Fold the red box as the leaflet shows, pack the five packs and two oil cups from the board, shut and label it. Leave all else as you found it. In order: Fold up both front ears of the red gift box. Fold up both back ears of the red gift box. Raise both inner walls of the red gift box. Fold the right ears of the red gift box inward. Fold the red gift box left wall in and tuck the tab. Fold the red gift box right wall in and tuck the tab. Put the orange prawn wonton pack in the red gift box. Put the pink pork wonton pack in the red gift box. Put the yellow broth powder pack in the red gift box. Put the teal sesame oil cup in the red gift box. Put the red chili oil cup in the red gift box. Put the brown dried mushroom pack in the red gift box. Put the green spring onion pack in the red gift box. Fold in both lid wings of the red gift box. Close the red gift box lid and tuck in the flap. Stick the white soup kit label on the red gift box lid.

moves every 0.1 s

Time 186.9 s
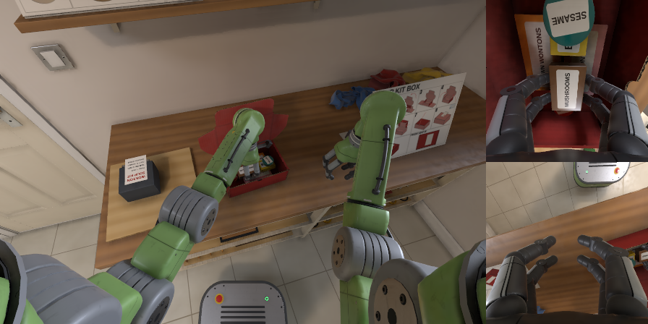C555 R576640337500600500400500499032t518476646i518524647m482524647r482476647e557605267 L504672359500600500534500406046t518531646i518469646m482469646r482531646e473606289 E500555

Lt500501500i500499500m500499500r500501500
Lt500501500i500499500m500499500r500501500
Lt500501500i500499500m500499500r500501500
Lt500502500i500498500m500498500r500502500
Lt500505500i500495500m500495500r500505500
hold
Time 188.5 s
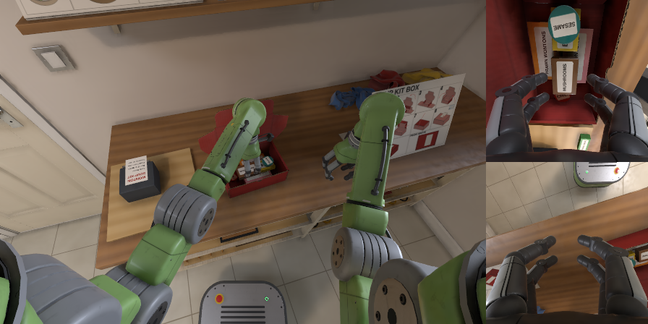C556 R576641337500600500400500499032t518476646i518524647m482524647r482476647e557606267 L505659357500600501534501406060t518538646i518462646m482462646r482538646e473601287 E500555

L496468473
Re500499501 L494474466e492497475
L493481468
L494488475
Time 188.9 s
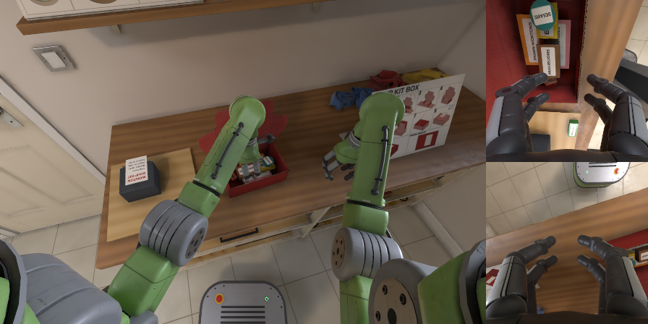C555 R576641337500600500400500499032t518476646i518524647m482524647r482476647e557606267 L503650346500600501534501406060t518538646i518462646m482462646r482538646e469600277 E500555

L497495486
hold
hold
hold
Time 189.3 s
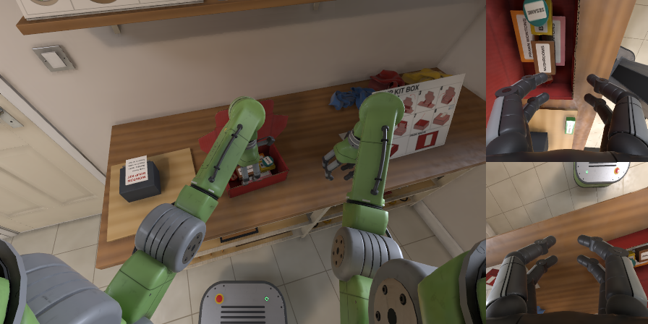C555 R576641337500600500400500499032t518476646i518524647m482524647r482476647e557606267 L503649343500600500534500406060t518538646i518462646m482462646r482538646e469599275 E500555

B500499500
B499492504
L499499498 B497480511
B495466520
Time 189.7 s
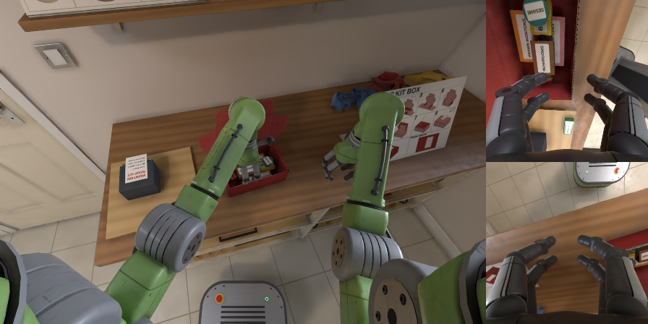C556 R577640337501600500400501499032t518476646i518524647m482524647r482476647e559606267 L504649343500600500534500406060t518538646i518462646m482462646r482538646e470599275 E500555

B493455525
B492449528
B492447529
B493451528
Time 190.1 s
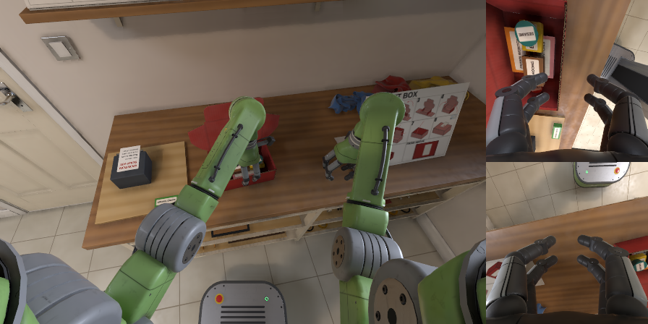C555 R576641337500600500400500499032t518476646i518524647m482524647r482476647e554606268 L502649343499600500534500406060t518538646i518462646m482462646r482538646e465599276 E500555

R496499500500500500500 B494460523
B496473515
B498487508
Re501499500 Le502508502
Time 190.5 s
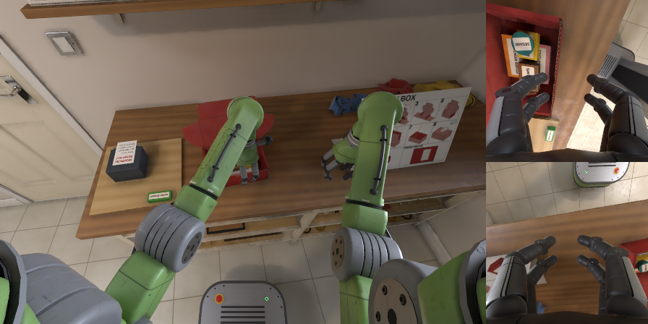C555 R575641337500600500400500499032t518476646i518524647m482524647r482476647e555605268 L501649344499600500534500406060t518538646i518462646m482462646r482538646e466599275 E500555

hold
hold
hold
hold
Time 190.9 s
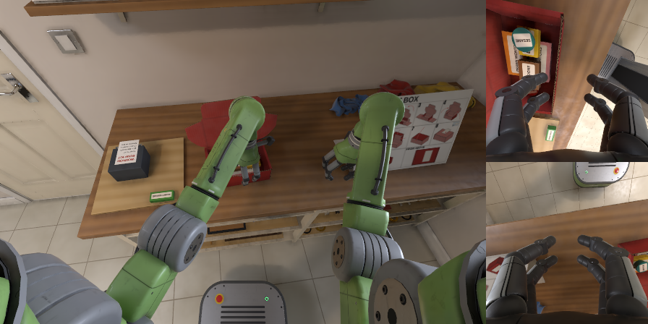C555 R577641337500600500400500499032t518476646i518524647m482524647r482476647e558605267 L503649343500600500534500406060t518538646i518462646m482462646r482538646e470601275 E500555

hold
hold
hold
hold
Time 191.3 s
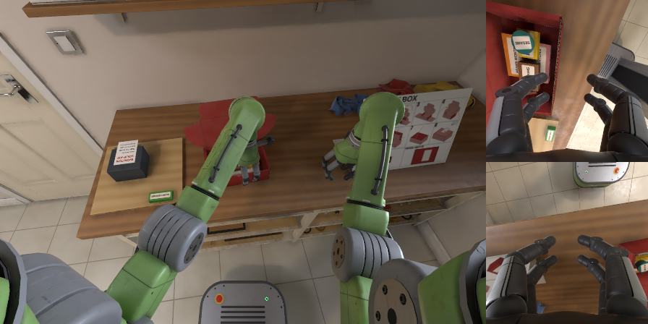C555 R576641337500600500400500499032t518476646i518524647m482524647r482476647e557605267 L502649343500600500534500406060t518538646i518462646m482462646r482538646e468601275 E500555

L489500498500501500500t500495500i500505500m500505500r500495500
L478501496e491510494
L462503493500503500500t500495500i500505500m500505500r500495500e484521490
L447505491500504500500t500498500i500503500m500503500r500497500
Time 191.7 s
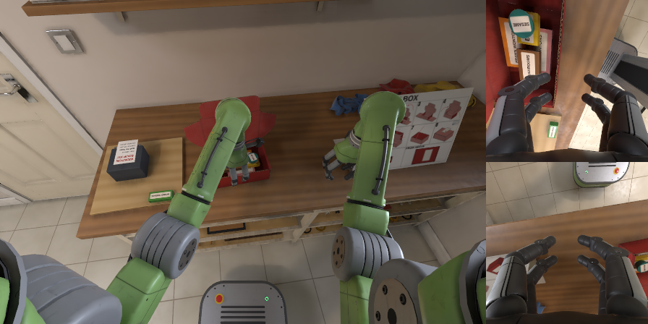C555 R576640337500600500400500499032t518476646i518524647m482524647r482476647e557605267 L492649342500600500531500405050t518533646i518467646m482467647r482533646e465604273 E500555

L437506490500505500500t500493499i500510498m500510498r500490498
L433506490500505500500t500498500i500503500m500503500r500497500
L432507490500505500500t500501500i500499500m500499500r500501500
L432506490499505501500i500496501m500496501r500504501
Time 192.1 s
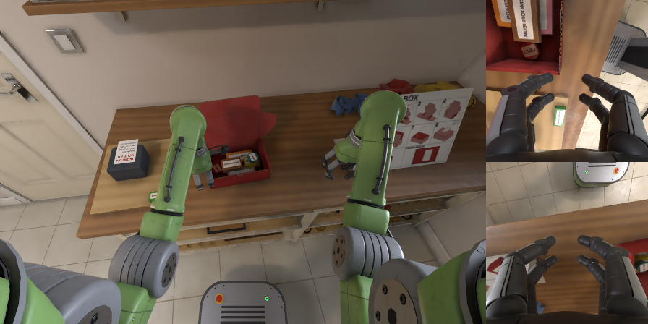C555 R576640337500600500400500499032t518476646i518524647m482524647r482476647e558605268 L465652338501600501525501403044t518531646i518470646m482470646r482530646e456609264 E500555

L432506490499505501500
L433506490500505501500
L435505490500505501500
L439503491500505501500
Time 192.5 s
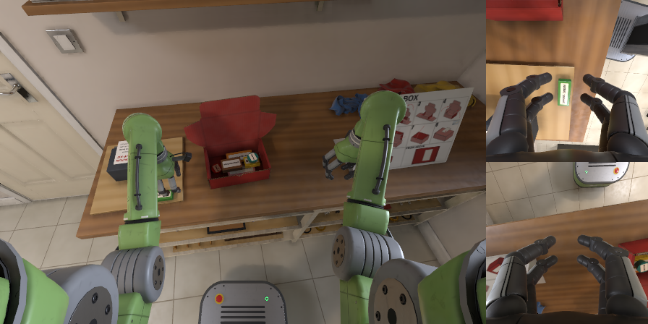C555 R576640337500600500400500499032t518476646i518524647m482524647r482476647e558605268 L439654334501600500518500402047t518532646i518469647m482469647r482531646e450612260 E500555

L453501493500504501500
L468500495500503501500
L484499497
hold
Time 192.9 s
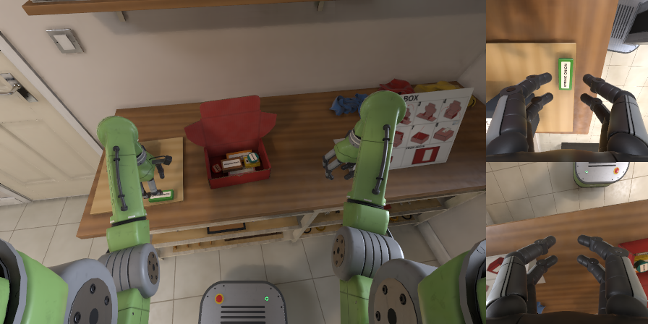C555 R576640337500600500400500499032t518476646i518524647m482524647r482476647e558605268 L428654332501600500514500401047t518532646i518469647m482469647r482531646e447612261 E500555

hold
hold
hold
L496508500
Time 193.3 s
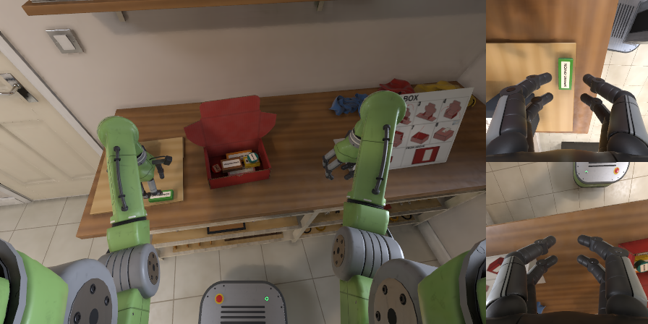C555 R576640337500600500400500499032t518476646i518524647m482524647r482476647e558605268 L427654332500600500514500401047t518532646i518469647m482469647r482531646e447612260 E500555

L492518501
L492530501
L493535501500501500500
L496537500
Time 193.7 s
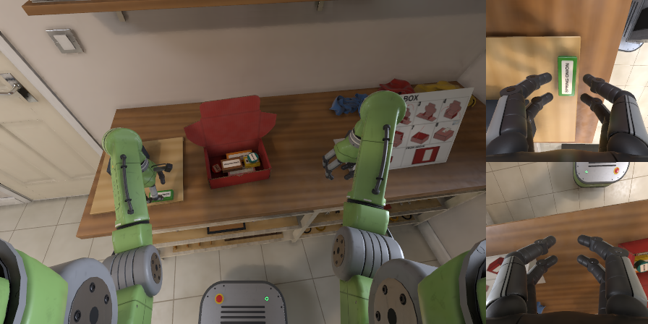C555 R576640337500600500400500499032t518476646i518524647m482524647r482476647e558605267 L424667333501600499514499401047t518532646i518469647m482469647r482531647e446618261 E500555

L499532499
L500524499
L501514499
L501506499
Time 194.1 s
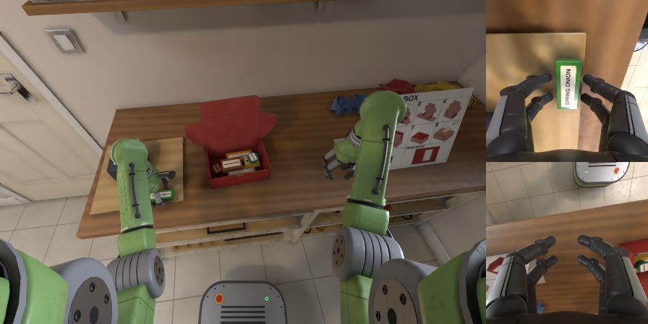C555 R576640337500600500400500499032t518476646i518524647m482524647r482476647e558605267 L424676333500600500513500401047t518532646i518469647m482469647r482531647e447623260 E500555

hold
L500500499
Lt500498500i500503500m500503500r500497500
Lt500492500i500508500m500508500r500492500
Lt500495500i500504500m500504500r500496500
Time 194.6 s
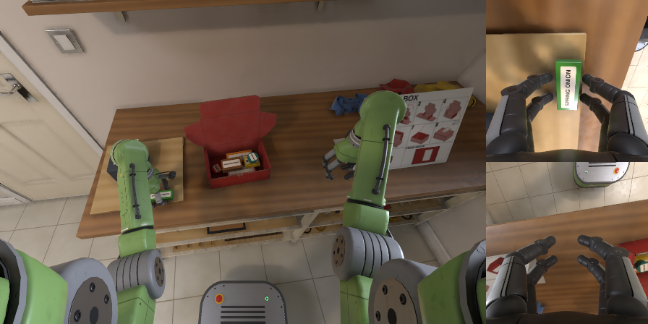C555 R576640337500600500400500499032t518476646i518524647m482524647r482476647e558605268 L424676333500600500513500401044t518530646i518470647m482469647r482530647e447623260 E500555

Lt500496500i500507499m500508499r500493499
Lt500492498i500514496m500515496r500486496
Lt500486496i500521493m500522493r500479493
Li500518494
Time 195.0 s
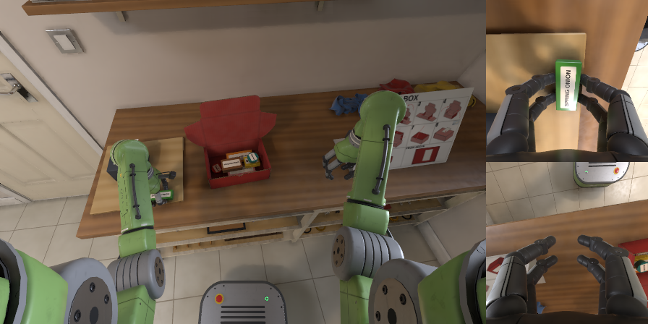C555 R576640337500600500400500499032t518476646i518524647m482524647r482476647e558605267 L424676333500600500513500401030t518524646i518477646m482477646r482523646e447623260 E500555

Lm500517494
hold
Lr500482494
hold
L500499499
L500494499
L500487499
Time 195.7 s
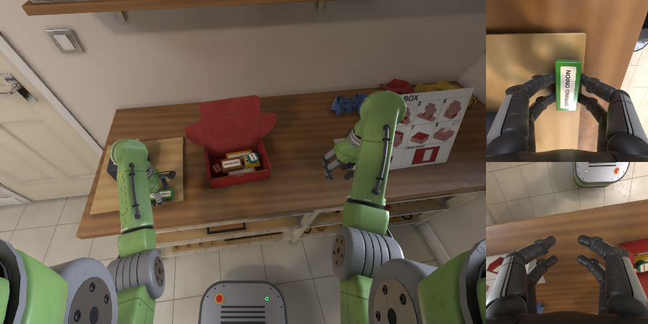C555 R576640337500600500400500499032t518476646i518524647m482524647r482476647e558605267 L424675333500600500513500401030t518524646i518477646m482477646r482523646e447623260 E500555

L500475499
L502465500
L510460504500499500500
L521462508
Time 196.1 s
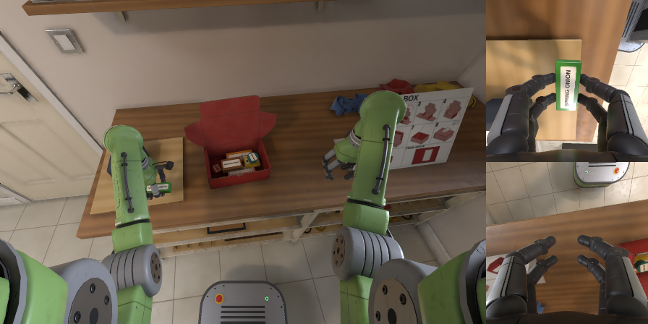C555 R576640337500600500400500499032t518476646i518524647m482524647r482476647e558605268 L426663334500600500514500401030t518524646i518477646m482477646r482523646e447617261 E500555

L535471515500499500500
L547482521500499500500
L555492524500498500500
L558497525500498499500
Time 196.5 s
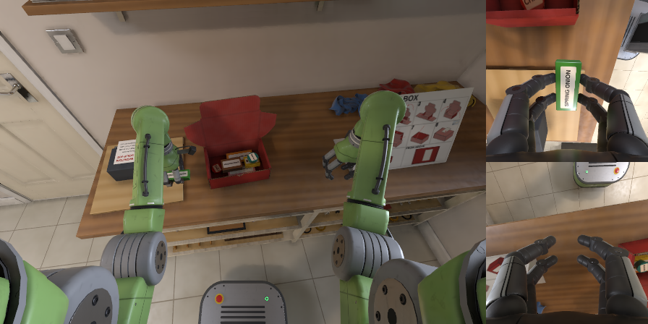C555 R576640337500600500400500499032t518476646i518524647m482524647r482476647e558605268 L446655343499600500516500401030t518524646i518477646m482477646r482523646e450610267 E500555

L559500526500498499500
L559501526500498499500
L558502526
L557502525501498499500
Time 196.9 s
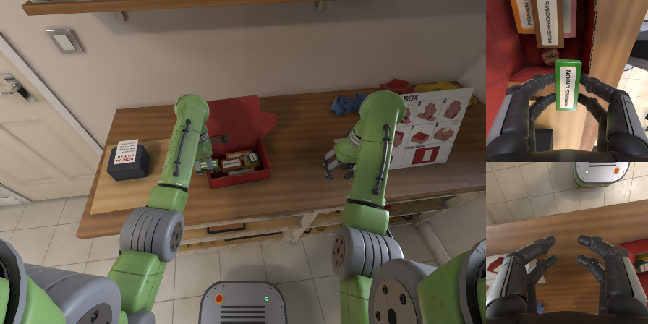C555 R576640337500600500400500499032t518476646i518524647m482524647r482476647e557605267 L470655354500600499518499402030t518524646i518477646m482477646r482523646e457606278 E500555

L556502525
L552501523501498499500
L540500517
L526500511
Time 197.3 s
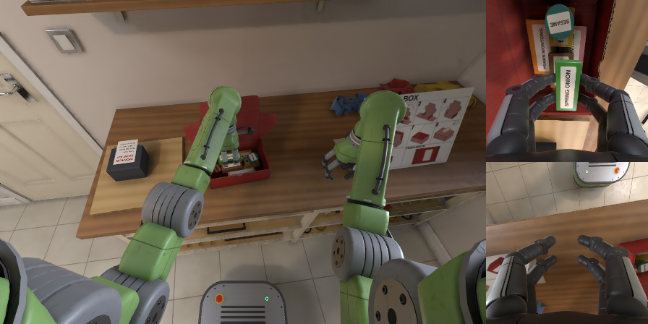C556 R576640337500600500400500499032t518476646i518524647m482524647r482476647e557605267 L489656363500600499521499402030t518524646i518477646m482477646r482523646e466602289 E500555

L512500505
hold
L499500499
hold
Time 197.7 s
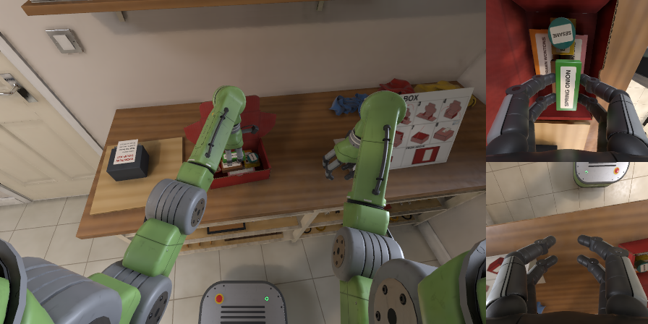C555 R576640337500600500400500499032t518476646i518524647m482524647r482476647e557605267 L491656364500600500521500402030t518524646i518477646m482477646r482523646e468601291 E500555

L499501500
L499506501
L499513503501499500500
L498520504
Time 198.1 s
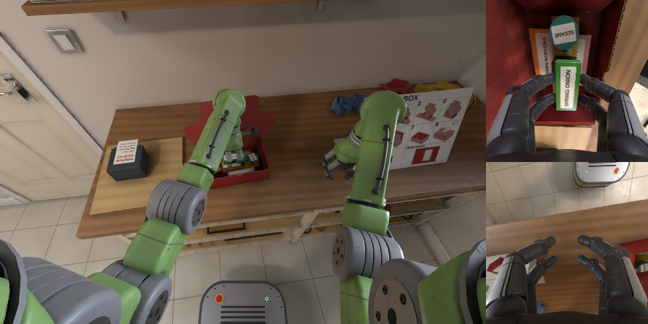C555 R576640337500600500400500499032t518476646i518524647m482524647r482476647e557605267 L491659365500600500521500402030t518524646i518477646m482477646r482523646e467603291 E500555

L498523503
L498519501
L499511500500500500500t500491497i500513496m500513496r500486496
L499504499t500497499i500504499m500504499r500495499
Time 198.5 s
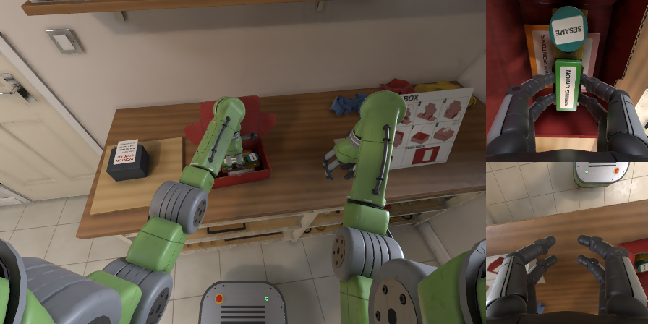C556 R576640337500600500400500499032t518476646i518524647m482524647r482476647e557605267 L491667366500600500522500402031t518524646i518477646m482477646r482523646e468606292 E500555

Lt500501500i500499500m500499500r500501500
Lt500501500i500499500m500499500r500501500
Lt500502500i500499500m500499500r500502500
Lt500502500i500498500m500498500r500502500
Lt500503500i500497500m500497500r500503500
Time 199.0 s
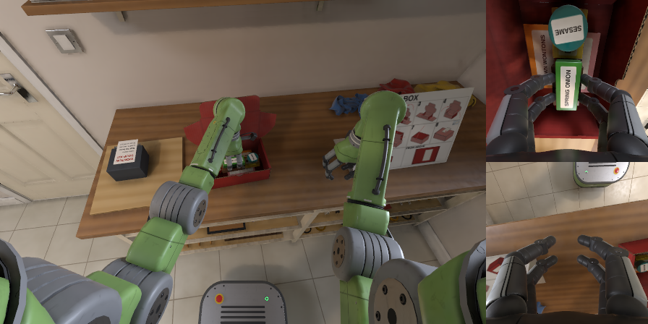C555 R576640337500600500400500499032t518476646i518524647m482524647r482476647e557605267 L491667366500600500522500402036t518527646i518475646m482474646r482526646e467606292 E500555

Lt500502500i500497500
Li500497500m500498500r500502500
Lt500501500m500498500r500502500
hold
Li500499500
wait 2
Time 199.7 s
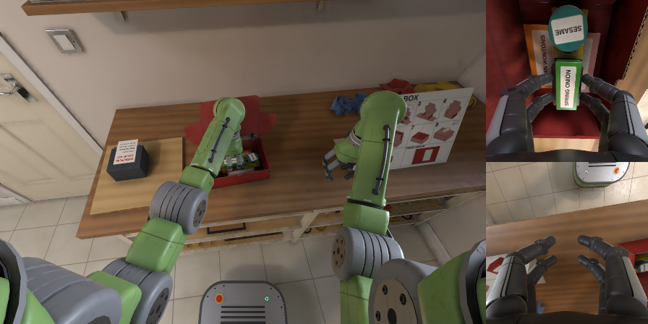C555 R576640337500600500400500499032t518476646i518524647m482524647r482476647e557605267 L491667366500600500522500402043t518529646i518471646m482471646r482530646e467606292 E500555

L500494499
L500487498
L500478497500501500500
Rt500502500i500497500m500497500r500503500 L499472494500503500500t500498500i500502500m500502500r500498500
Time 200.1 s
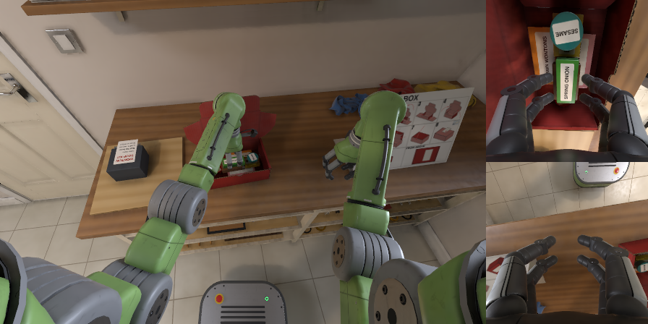C556 R576640337500600500400500499032t518476646i518524647m482524647r482476647e557605267 L491662365500600500521500402043t518529646i518471646m482471646r482530646e468604291 E500555

Rt500503500i500495499m500495499r500505499 L497468491500510500500t500496500i500504500m500504500r500496500
Rt500511497i500483495m500484495r500517495 L495468489501518501500r500496500
Rt500502499i500497499m500497499r500503499 L492470487501528502500t500496500i500504500m500504500r500496500
R499499499t500498501i500504501m500504501r500496501 L490473486501536502500t500496500i500504500m500504500r500496500
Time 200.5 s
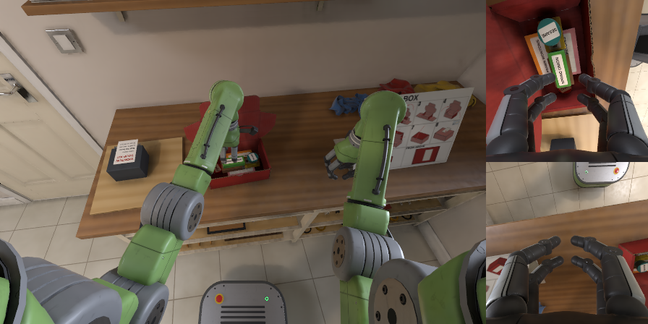C555 R576640337500600500400500499017t518482645i518515644m482515644r482485644e557605267 L489649361499600502491502400033t518524646i518475646m482475646r482525646e467600288 E500555

R498499500500498500500i500508503m500507503r500492503 L488476486501540502500t500496500i500504500r500496500
R495498502500495500500 L487477487501541502500t500499500i500502500r500498500
R488495507501489501500 L486480490501541502500t500495499i500508498m500508498r500492498
R482493512501482501500 L485484494501542502500t501500500i500500501m500500501r500499500
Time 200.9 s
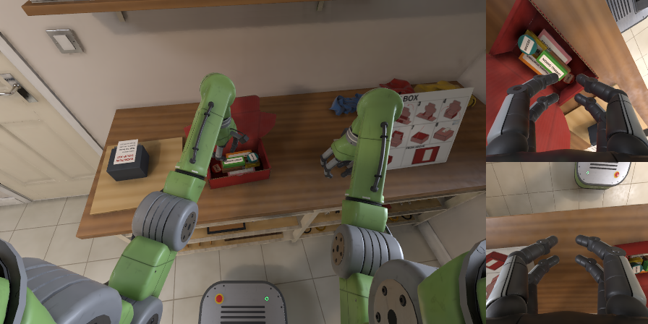C555 R573639339499600500401499488026t518479646i518521647m482521647r482479647e557604268 L484640357499600506438504421023t518520646i518481645m482481645r482519645e464600283 E500555

R476492517501475501500 L484488498501541501500t500495499i500507499m500507499r500493499
R473491520501471502500 L483489500500541500500t500501501i500498501m500498501r500502501
R471490521501470502500 L483490500500541500500e492497500
R471489521502469502500 L482490500501541500500e492495499
